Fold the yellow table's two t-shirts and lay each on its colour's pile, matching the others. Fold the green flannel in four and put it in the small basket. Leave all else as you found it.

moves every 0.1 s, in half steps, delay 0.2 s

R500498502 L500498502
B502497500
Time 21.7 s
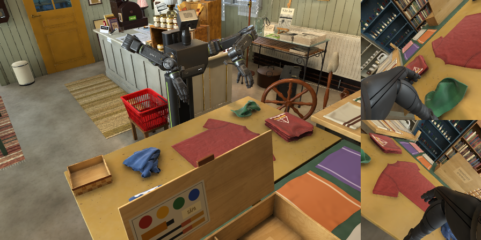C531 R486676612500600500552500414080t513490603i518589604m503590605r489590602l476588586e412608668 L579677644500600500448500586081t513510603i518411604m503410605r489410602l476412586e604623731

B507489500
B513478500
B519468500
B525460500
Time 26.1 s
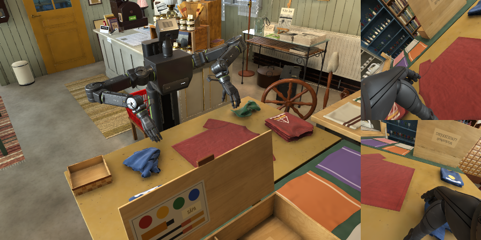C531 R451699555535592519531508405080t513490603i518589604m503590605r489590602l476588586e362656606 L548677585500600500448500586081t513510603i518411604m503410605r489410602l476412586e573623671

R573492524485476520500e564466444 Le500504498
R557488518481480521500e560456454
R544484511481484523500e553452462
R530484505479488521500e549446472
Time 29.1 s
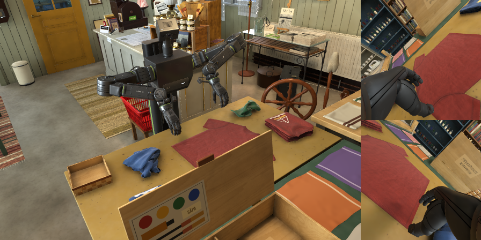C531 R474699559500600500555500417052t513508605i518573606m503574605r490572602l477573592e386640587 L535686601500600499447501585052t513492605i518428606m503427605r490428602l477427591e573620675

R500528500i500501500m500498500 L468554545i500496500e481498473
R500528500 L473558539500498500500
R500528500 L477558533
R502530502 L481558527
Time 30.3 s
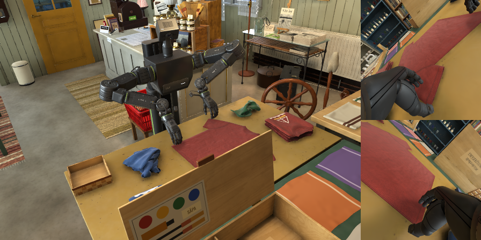C531 R474713558500600500555500417050t513508605i518571606m503571605r490571602l477573591e389646584 L524713617500600500445500584050t513492605i518430605m503430605r490429602l477427591e569628662

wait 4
L502498504
hold
hold
hold
R500504502 L500504502
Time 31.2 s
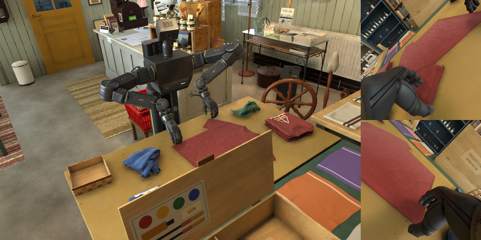C531 R474713558500600500555500417050t513508605i518571606m503571605r490571602l477573591e389646584 L524713617500600500445500584050t513492605i518430605m503430605r490429602l477427591e569628662

R500508502 L500510502
R500514502 L500514502
R502516502 L500518502
R502518502 L500518502
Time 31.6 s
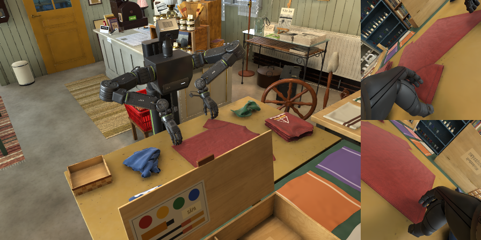C531 R474714558500600500555500417050t513508605i518571606m503571605r490571602l477573591e389646584 L524714617500600500445500584050t513492605i518430605m503430605r490429602l477427591e569629662

R500518502 L500520502
R500518502e508500496 L500518502
R500514500 L500514502
L500508502
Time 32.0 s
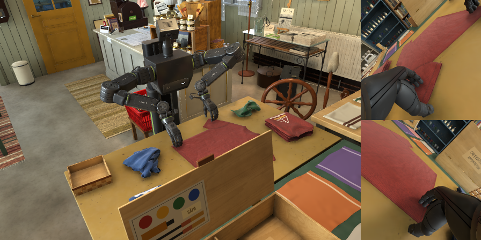C531 R474718558500600500555500417050t513508605i518571606m503571605r490571602l477573591e390647584 L524718617500600500445500584050t513492605i518430605m503430605r490429602l477427591e569631661

R500502502
hold
hold
hold
R500502502 L500502502i500499500
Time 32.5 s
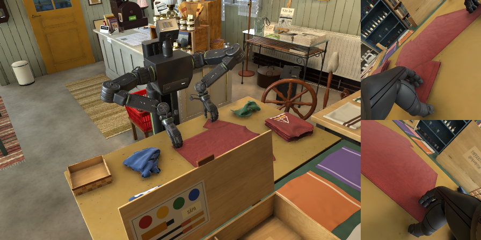C531 R474719558500600499555499417050t513508605i518571606m503570605r490571602l477573591e391647583 L524719617500600500445500584050t513492605i518430605m503430605r490429602l477427591e569633660

hold
R500504502m500501501 L500504502m500499500
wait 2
Rt500502500i500497500m500497501r500497500l500496500 Lt500498500i500502500m500502501r500503500l500504500
Rt500504500i500495500m500495500r500495500l500494500 Lt500495500i500505500m500505501r500505500l500506500
Rm500495500r500495500l500494500 Lm500505500r500505500l500506500
Rt500504500i500495500m500495500r500495500l500494500 Lt500496500i500505500m500505500r500505500l500506500
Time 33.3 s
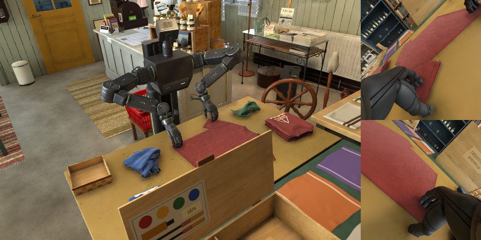C531 R474719558501600499555499417048t513509605i518570605m503570605r490569602l477570592e391647583 L524719617500600499445501584049t513491605i518430605m503430605r490430602l477430592e569633660

Rt500504500i500495500m500495500r500495500l500494500 Lt500496500i500505500m500505500r500505500l500506500
Rt500504500i500495500m500495500r500495500l500494500 Lt500496500i500505500m500505500r500505500l500506500
Rt500504500i500495500m500495500r500495500l500494500 Lt500496500i500505500m500505500r500505500l500506500
Rt500505500i500494500m500495500r500495500l500495500 Lt500496500i500505500m500505500r500505500l500505500
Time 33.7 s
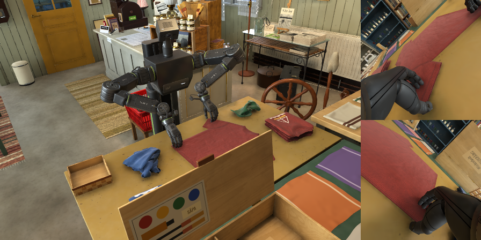C531 R475719558501600499555499417039t513514605i518566606m503565605r490563602l476562592e391647583 L524719617500600499445501584039t513486605i518435605m503435605r490437602l477438592e569633660

Rt500505500i500494500m500495500r500495500l500495500 Lt500495500i500505500m500504500r500505500l500505500
Rt500505500i500494500m500495500r500495500l500495500 Lt500495500i500505500m500504500r500505500l500505500
Rt500506500i500494500m500495500r500495500l501495500 Lt500495500i500506500m500504500r500505500l501505500
Rt500506500i500494500m500495500r500495500l501495500 Lt500495500i500506500m500504501r500505500l501505500
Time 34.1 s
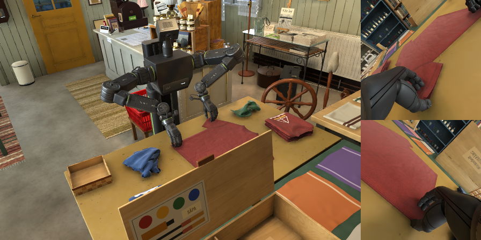C531 R475719558501600499555499417028t513519605i517560606m503559605r490557602l476556592e391647583 L524719617500600499445501584029t513481605i517439605m504440605r490443602l476444592e569633660

Rt500505499i500493499m500495500r500495500l500495500 Lt500495500i500506500m500504501r500505500l500505500
Rt500506499i500493499m500495500r500494500l500495500 Lt500495500i500506500m500505500r500505500l500505500
Ri500494500m500495500r500494500l500495500 Lt499495500i500506500m500506500r500505500l500505500
Rm500496500r500494500l500495500 Lt499494500i500507500m500505500r500505500l500505500
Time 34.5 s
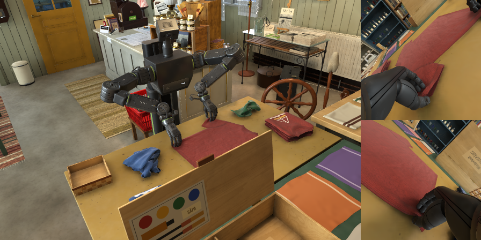C531 R475719558501600499555499417015t513526604i517554605m503553605r490550602l477549592e391647583 L524719617500600499445501584018t513475605i517445606m504444605r490449602l477451592e569633660

Rt500503500i500495500m500496500r500494500l500495500 Lt500494500i500507500m500505500r500506500l500505500
Ri500494499m500495500r500494500l500495500 Lt500494500i500507500m500505500r500506500l500505500
Rt500504500i500494499r500494499 Lt500494500i500508499m500505500r500506500
Rt500505500i500494500m500495500 Lt500493500i500509498m500506500r500505500
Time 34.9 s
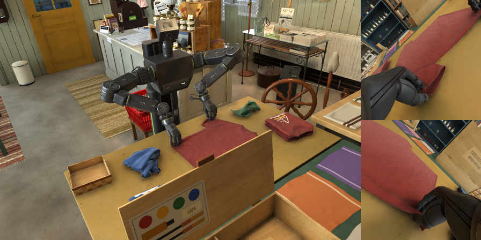C531 R475719558501600499555499417006t513529604i517549606m503548605r490543603l476543592e391647583 L524719617500600499445501584005t513469605i517451606m504451605r490456603l476457592e569633660

Rt499506500m500495500 Lt500492499i500508498m500506500
Rt499507500i500494499m500495500 Lt500493499i500503499m500506500
Rt499509499i500493498m500495500 Lt501486496i499507497m500503498
Rt500513496i500492497m500497499 Lt503469487i498516493m500507496
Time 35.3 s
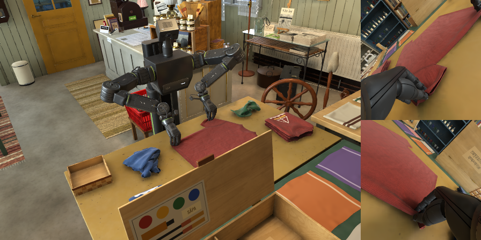C531 R474719558500600499555499417001t513530606i518545606m503543605r489538602l476540592e391647583 L524719617500600499445500584000t512467606i518456606m503456606r489462603l476460592e569633660

Rt503529487i498484493m501492496 Lt506457475i497524488m501510493
Rt505542475i496476488m501489493 Lt508453470i497527486m501512493
Rt506545471i496474486m501487493
Lt507455470
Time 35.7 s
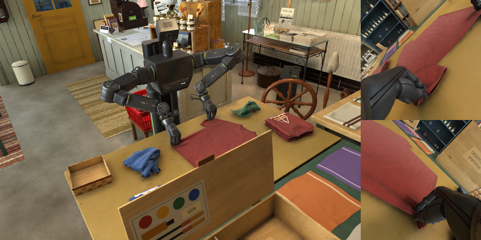C531 R474719558500600499555499417000t513532606i519543606m504542606r489538602l476540592e391647583 L524719617500600500445500584000t513464606i518455606m504456606r490462603l476460592e569633660

Rt507544471
Ri496475486
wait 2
R498498500502500502500 L500490500502500500500
R500492500504500502500 L502476500504500502500
R500486500504500502500 L502464498e503466518
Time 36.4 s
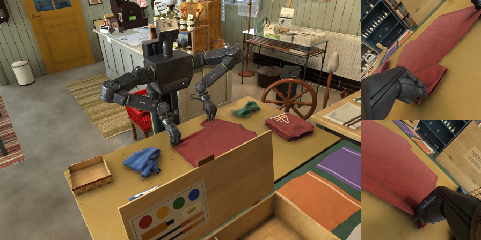C531 R475719558500600499555499417000t512532606i518543606m503542605r489538602l476540592e391647583 L524719617500600500445500584000t513464605i519455606m507456606r490462603l476460592e569633660

R502482500504500502500 L504458496504500502500
R502478500504500504500 L504454494504500502500
R502478500504500504500 L506452492504500504500
R504480498504500504500 L510450486506500504500
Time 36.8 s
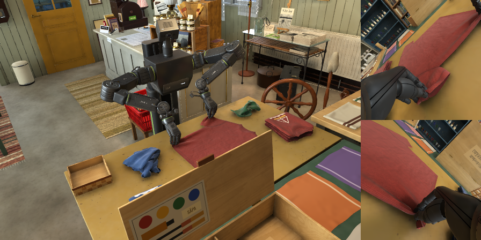C531 R474717558499600502555502417000t512533605i519542606m503542606r489538602l476540592e391646583 L524714616499600502445498584000t513464605i519455606m507456606r490462603l477460592e570629662

R506480494506500504500 L515448480506500504500
R506480492506500504500 L519448475506500504500
R506480490506500504500 L521448471506500504500e501476524
R506480490506500504500 L525452467506500504500e499478518
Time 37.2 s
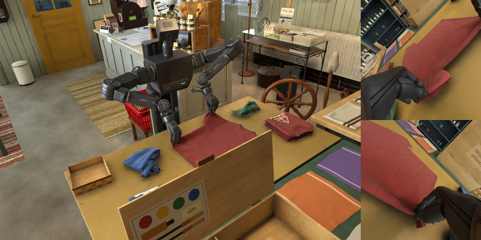C531 R475714557496600505555506417000t512533605i519542606m503542606r489538602l476540592e392644583 L526705614497600506445494583000t513464605i519455606m507456606r490462603l477460592e571623667

R508482488506500504500 L527454461506500504500
R510484488506500504500 L529460457506500504500
R510486488506500504500 L532466455506500504500
R510488488506500504500 L532472455506500504500
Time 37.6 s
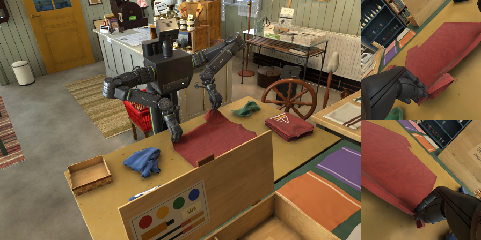C531 R476710555493599509555511417000t512533605i519542606m503542606r489538602l476540592e394641583 L531696607494599510446488583000t514464605i519455606m507456606r490462603l477460592e571619671

R510488488506500504500 L532476455504500504500
R510492488506500504500 L529482457504500504500
R508494488506500504500 L529490461504500504500
R508496488 L527496463504500502500e493508482
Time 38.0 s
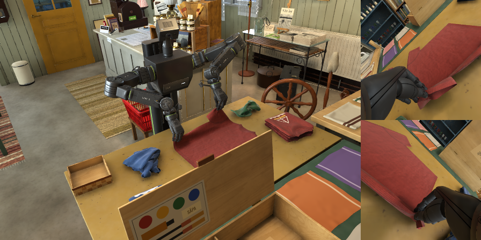C531 R478708552491599513554516418000t512533605i519542606m503542606r489538602l476540592e398640582 L536691598491599514446484583000t514464605i519455606m507455606r490462603l477460592e571620671

R508496490504500502500 L525496465504500502500
R506498492504500502500 L523498467504500502500
R504498492504500502500 L521498471
R504498494 L515498480502500502500
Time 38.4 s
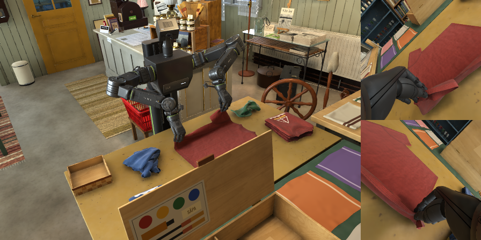C531 R480708550489598516554520418000t512533605i519542606m503542606r489538602l476540592e401639581 L541690591489598517446480582000t514464605i519455606m507455606r490462603l477460592e570621668

hold
hold
R500498504
hold
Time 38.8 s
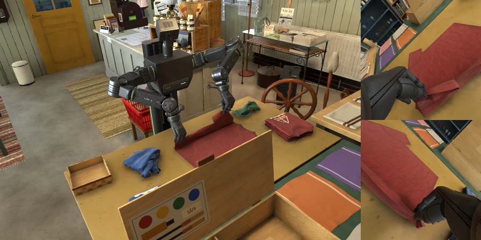C531 R480708549488598518554522418000t512533605i519542606m503542606r489538602l476540592e402640580 L543690588488598519447478582000t514464605i519455606m507455606r490462603l477460592e569623666

hold
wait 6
R502500498502500502500 L508502492
R506500494 L515504480502500502500
R508500490504500502500 L521508473504500502500
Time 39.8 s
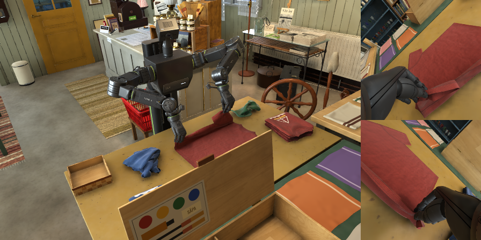C531 R480708549488598518554521418000t512533605i519542606m503542606r489538602l476540592e402639580 L543690588488598518447478582000t514464605i519455606m507455606r490462603l477460592e569623666

R508502488504500502500 L523510469504500502500
R508502488504500504500 L525514467504500502500
R510504486504500504500 L525516465504500504500
R511504484506500504500 L527522463504500504500
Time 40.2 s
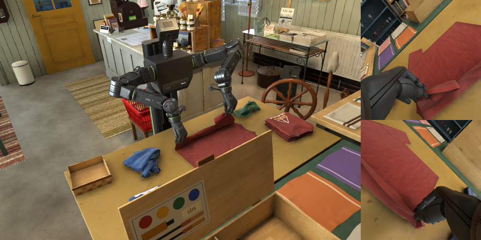C531 R481708547487597520553524419000t512533605i519542606m503542606r489538602l476540592e405640580 L546691583487597520447476581000t514464605i519455606m507455606r490462603l477460592e568626663

R513508484 L527528463506500504500e481532463
R510510486506500504500 L525534463506500504500
R510512486506500504500 L523536465
R508510488506500504500 L521538471504498502500
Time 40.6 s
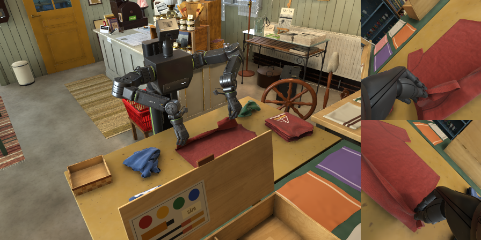C531 R483709544484596523553528420000t512533605i519542606m503542606r489538602l476540592e409641579 L551695576484596524448471580000t514464605i519455606m507455606r490462603l477460592e566631657

R508512490504500504500 L519540475504498502500
R506512492504500502500 L515540480504500502500
R506510492504500502500 L513538484504500504500
R504510494504500502500e524504497 L508536488504500502500
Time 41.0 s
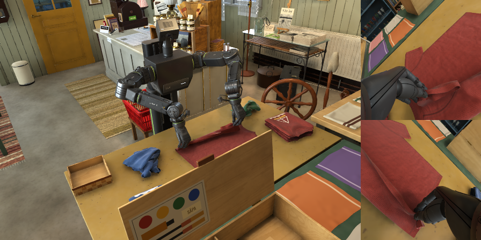C531 R485712542482595527552532421000t512533605i519542606m503542606r489538602l476540592e413642578 L555702570482595527448467579000t514464605i519455606m507455606r490462603l477460592e563638651

R504510496504500504500 L508532492504500502500
L504522496
hold
hold
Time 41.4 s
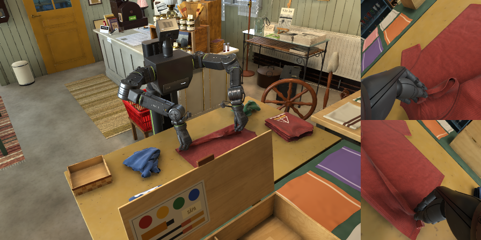C531 R486714540480594530551535422000t512533605i519542606m503542606r489538602l476540592e416643577 L557709567480593530449464578000t514463605i519455606m507455606r490462603l477460592e560644647

R500498502
hold
hold
R500500502504500502500 L500502502502500502500
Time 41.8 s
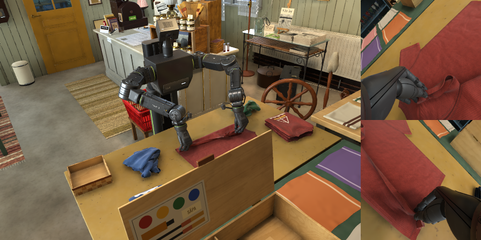C531 R486714540480593530551536422000t512533605i519543606m503542606r489538602l476540592e417643577 L557710567480593530449464578000t514463605i519455606m507455606r490462603l477460592e560645647

R500500500508500504500 L500504504506500504500
R502500500512500508500 L500508504508500506500
R502500498514500510500 L500510504510500506500
R502502498516500513500 L500512502510500506500
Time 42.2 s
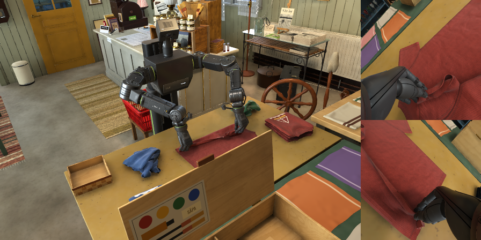C531 R486714540478592533550539423000t512533605i519543606m503542606r489538602l476540592e418644577 L557711567479592532449461577000t514463605i519455606m507455606r490462603l477460592e559646646

R502502500518500513500 L500512504512500506500
R502502500518500511500 L500512504512500506500
R502502500516500511500 L500510504510500506500
R502502500514500510500 L498510504508500506500
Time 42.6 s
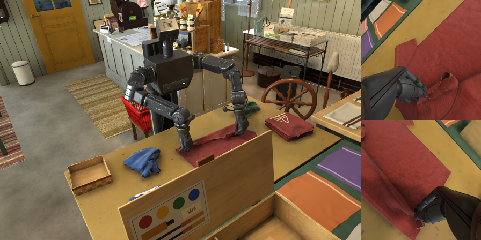C531 R486715540472587541548549427000t512533605i519542606m503542606r489538602l476540592e424646577 L557713567476589538451455575000t514463605i519455606m507455606r490462603l477460592e556650643

R502500502512500508500 L498508504508500506500
R500500502
R500498502504500502500
hold
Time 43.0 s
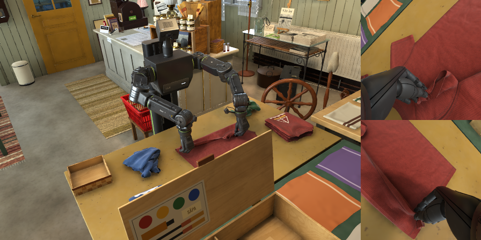C531 R486715539467580549544559433000t512533605i519542606m503542606r489538602l476540592e430648577 L557715567472586543453448572000t514463605i519455606m507455606r490462603l477460592e552654640

hold
hold
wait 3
L498498508
hold
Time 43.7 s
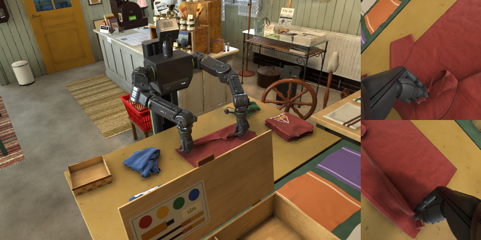C531 R486715539467580550544560433000t512533605i519542606m503542606r489538602l476540592e431649577 L557715567472585544453448571000t514463605i519455606m507455606r490462603l477460592e550654640

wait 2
Rt507543472r500501500 Lt506457472
Rt505531482i497485492m501494495r499506501l499505501 L500496504t504468483i497517492m497507495r499494500l499495501
R500496502t502506496i499503499m500508499r499512501l498515501 Lt500492495i499498499m497494498r499486501l498485501
R502494502t501487499i499516501m500519501r499520500l500520500 L500494502t499516499i499486499m499488499r499481501l500479500
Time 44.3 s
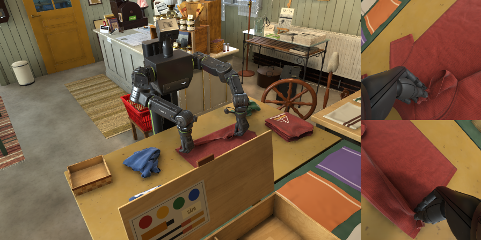C531 R486715539467580550544560433000t512533605i519543606m503542606r490538602l476540592e431649577 L556715568472585544453448571000t514463605i519455606m507455606r490462603l477460592e551654640

R502494500t501482500i498518500m500516500r500517500l501515500 L500494502t500522499i499486499m499486500r500484500l501485499
R502494500t500481501i499515499m500511500r501510500l501507499 L500494502t500524499i498486498m499489500r501491499
R500494500t500492500i499506499r501505500l501504499 L500494504t500510500i499494499m499495500r501495499l501496499
R500494502i500501500m500501500e510494502 L500494504i500499500
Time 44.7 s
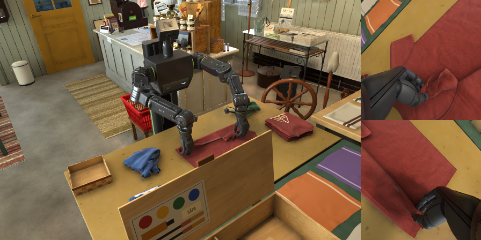C531 R487715539467580550544560433019t513525604i518556606m503558606r488557602l476559593e432649577 L557714567472585544453448571017t513473604i518444606m504443605r488444603l476441592e551654640

R502492502t500501500e512488504 L502494504t500499501i500501501
Re516490503
R500494500 L500496504t500499500
R500496500 L500496504
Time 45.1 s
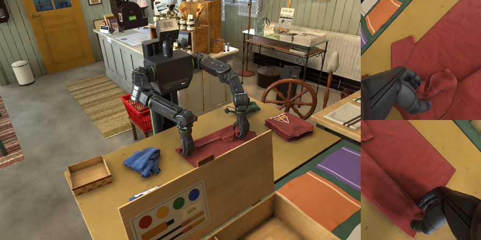C531 R487714539467580550544560433032t513517604i517562606m503562606r489562602l477563592e433647577 L557713567472585544453448571033t513484604i518438605m503438605r489439602l477437591e550654640

hold
hold
hold
hold
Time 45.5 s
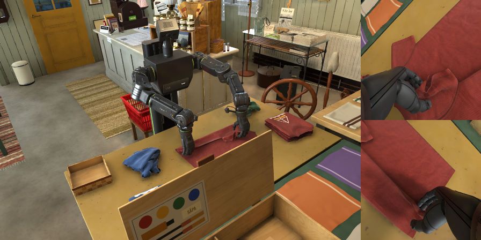C531 R487713538467580550544560433031t513518604i518561606m503561606r489562602l477563592e433646577 L557713567472585544453448571031t513483604i517439606m503438605r489439602l477437591e550654639

R498498504494500496500 L498498504496500498500
R498496504488500492500 L498496506490500494500
R496496506484500489500 L498496508486500492500
R496496508482500489500 L498498510486500492500e533476523
R496496506482500489500 L500498508486500492500e525476521
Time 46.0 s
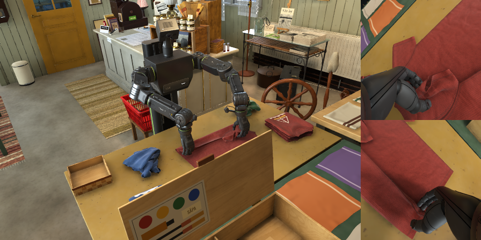C531 R487713538468582548545557431031t513518604i518561606m503561606r489562602l477563592e431645577 L557713567473587542452450572031t513483604i517439606m503438605r489439602l477437591e552653641

R496498504482500487500 L500498508484500489500
R498500506482500487500 L500498506484500489500
R498498506480500485500 L498500508482500489500
R496498506478500485500 L498500506482500489500
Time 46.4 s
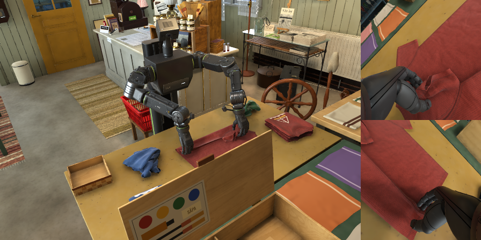C531 R486713538475589537549545425031t513518604i518561606m503561606r489562602l477563592e424642577 L557713567479592533449461577031t513483604i517439606m503438605r489439602l477437591e558648645

R496498506478500485500 L498500508482500489500
R496500506476500485500e462504503 L498500506480500487500
R496500506477500483500 L498500506480500487500
R496500506475500483500 L498500506480500487500
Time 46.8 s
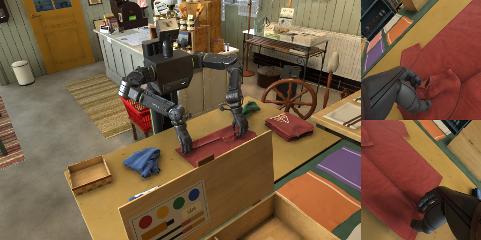C531 R486714539483595525552530420031t513518604i518561606m503561606r489562602l477563592e417640578 L557713568486596522447473581031t513483604i517439606m503438605r489439602l477437591e562644649

R496500506475500483500 L500500506478500487500
R496502506475500483500e466516503 L500502506476500485500
R496506506473500481500e460530503 L500504506475500483500e514498514
R496508506473500481500 L500506504473500481500
